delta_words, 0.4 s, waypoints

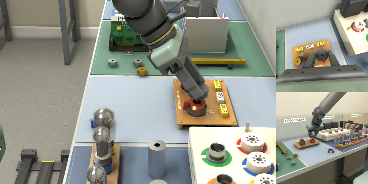R 121 450 752, 59 80 -11, -19 0 -98, 41. Camera 531, 0 53 85, 100 0 0

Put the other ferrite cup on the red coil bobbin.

R left 1 down 9 away 1 ccw 1 close 6
